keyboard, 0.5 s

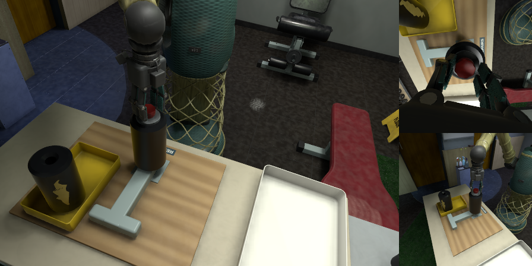R -92 492 575, 0 100 -1, 68 0 74, 50. Camera 778, 7 71 70, 100 -9 0

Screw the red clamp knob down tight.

> s1 q56
